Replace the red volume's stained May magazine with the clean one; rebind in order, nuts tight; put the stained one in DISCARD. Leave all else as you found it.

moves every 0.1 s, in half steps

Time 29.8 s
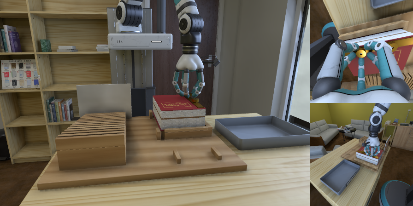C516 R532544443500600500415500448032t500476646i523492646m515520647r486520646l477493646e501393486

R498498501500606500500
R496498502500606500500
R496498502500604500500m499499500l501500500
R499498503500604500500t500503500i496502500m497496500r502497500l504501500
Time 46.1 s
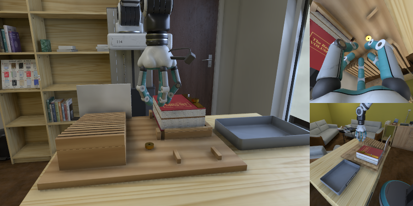C516 R503536392500600500400500502037t500474646i525492646m515521646r484521647l475492646e483405467

R580494580500558500500
R579500581502558499500
R578498579502558499500
R575498578500556500500
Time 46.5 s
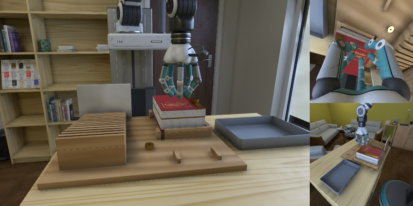C516 R519535407500600500408500540037t500474646i525492646m515521646r484521647l475492646e492399475

R572498575500552500500
R559498561502542499500
R540498543501530497500
R518498520499516498500
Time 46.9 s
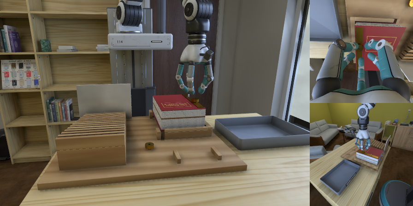C516 R534535423500600500429500571037t500474646i525492646m515521646r484521647l475492646e499396481

R503498507
hold
hold
hold
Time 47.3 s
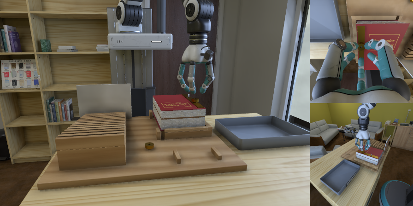C516 R535535423500600500431500572037t500474646i525492646m515521646r484521647l475492646e499396481

R498516501
R498534501
R498540501500502500500
R499534503
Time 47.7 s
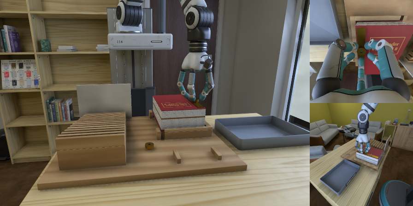C516 R535543423500600500431500573037t500474646i525492646m515521646r484521647l475492646e501400479

R497520503500500500500
hold
hold
Rt500501500i499501500m500499500r502498499l501500500
Rt500504500i496502500m498497500r504496499l504501500
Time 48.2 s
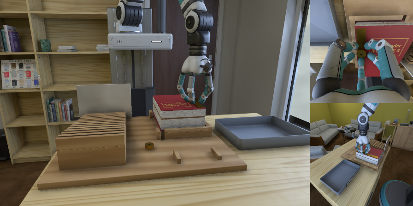C516 R535544423500600500431500573037t500474646i525492646m515521646r484521647l475492646e502401477

Rr503496500
Rt500504500i495501500m497497500r503496500l505502500
Rt500504500i495501500m497497500r502496500l505502500
Rt500504500i495501500m497497500r503496500l505502500
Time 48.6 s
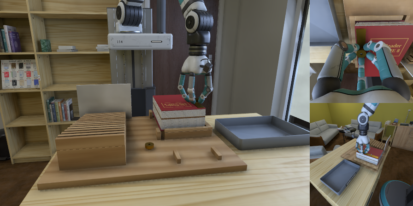C516 R535544423500600500431500573026t500479646i520493647m513518646r488517647l480493647e502401477

Rt500504500i495502500m498496500r500499500l505502500
Rt500499500i500500499m498496500l505502500
Rt500501500i498501499m500499500r501498499l502500499
Rt500506497i490503495m495494496r507491495l509502495
Rt500512494i483506491m491488491r511485491l516505490
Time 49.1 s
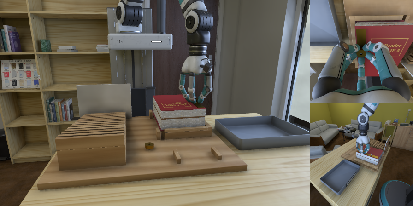C516 R535544423500600500431500573022t500481647i518494647m511515646r489515647l483494647e502401477

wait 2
Rm492488492
Ri484506491r510486491l516505491
Rt500511494
Ri483506490r511486490
R498498501500494500500t500512494i483507490m491487491r511485490l517505490
R498498501500470500500i482507490l517506490
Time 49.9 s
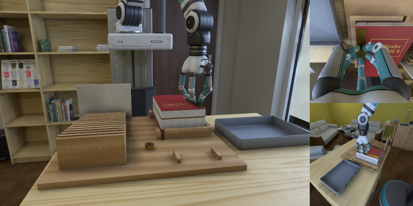C516 R535545423500600500430500571020t500482646i517494646m510515646r489515647l483495646e502402477

R498498501500442500500m491486491r512484489
R499498503500430500500t500513493i481505489m492484490r513484488l519507489
R499498503499428498500t500514492i479503488m493482489r515483487l519510487
R496496502499428498500i478500487m495480489r517485487l517514488
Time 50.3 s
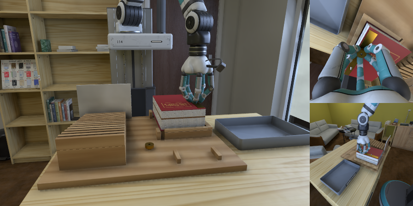C516 R535545423500600500405500531020t500482646i518500646m506518645r486511646l486490646e502402477

R498496501500426500500i477497487m497478489r518487488l515517488
R498496501500426500500i477495487m500477489r520490488l513520488
R498496501500430500500i476491488m504476490r521492489l511523489
R496496502500456500500i476488488m505474489r523493488l510526488
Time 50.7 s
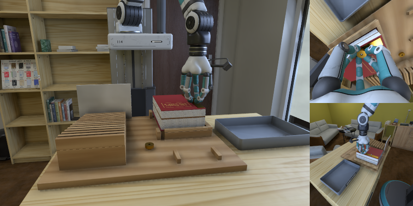C516 R535545423500600500403500475020t500483646i518503645m502519645r485509645l487488645e502402477

Ri476487488m506474489r524494488
hold
hold
R499498503500500500500t499515492i474499485m496478488r512488490l511501494
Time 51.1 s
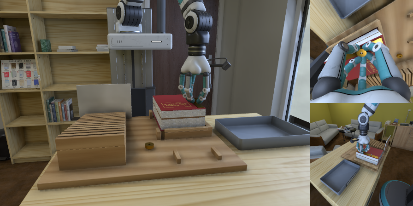C516 R534545424500600500404500472019t500480646i519492647m511514645r497515644l488511640e501402477

R501498502i475502486m496481490r506488493l515489495
Ri474502485m497481490r504487494l514489495
Ri474503485r503487494
Rt500515492i478504488m497487493r506486491l512493495
Rt500506497i490501495m499494497r502494496l505498498
Rt500500499i499500500m500501500r500501500l500501500
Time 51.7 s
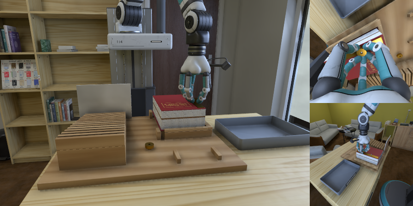C516 R534544424500600501404500472020t500479647i520492647m511514646r497516645l488509641e501401477

Rt500499500i500499500l499500500
Rt500499500i500499500m501500500l499499500
Rt500499500i501499500r500499499l499498500
Rt500498500i502498500m501500499r499500499l498497500
Rt500497500i504498499m502502499r498501499l498497500
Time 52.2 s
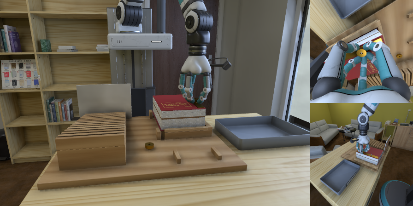C516 R534544424499600500404500472025t500477647i521492647m512516646r497518645l485510641e502401477

Rt500498500i504498499
Ri503498500m502501499r498500500
Ri501499500m501500500l500498500
hold
Ri499501500m499500500
Rl501499500
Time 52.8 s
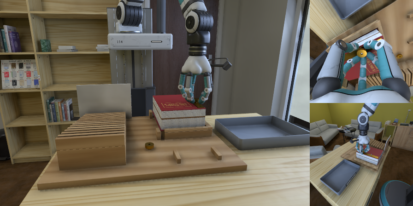C516 R535545424500600501404500472028t500475647i524490647m514518645r494519645l483507641e502402477

hold
R497498503500502500500
R498498501500532500500m500499500
R500498500499570498500l501500500
R500498500499590498500
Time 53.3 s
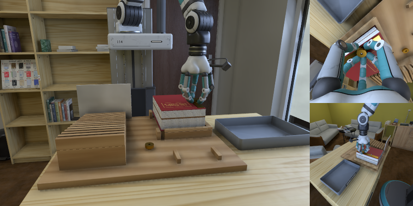C516 R535545424500600500400500498028t500475647i523491647m513517645r494519645l483507641e501402477

R498498501500596500500t500502500i499502500m501502502r493498502l497491504
R498498501500596500500t500505500i496503500m498500502r495495502l495485506
R500498500500594500500t500506500m498498501r497495502
R498498501500564500500t500506500i495502500m497496500r501496500
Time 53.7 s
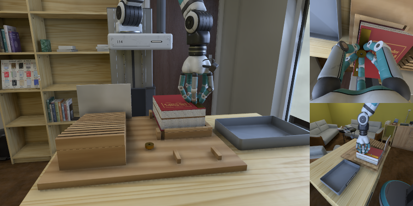C516 R535545424500600500418500557026t500479647i522493647m513518647r489516647l480498646e501402477

R496498502500526500500t500501500i495502500m496495500r499499500
Rt500500499i495502500m496495500
Rt500505498i496502498m497497498r503493497l504501498
R499498503500496500500t500513494i487505492m492489492r510485491l514505493
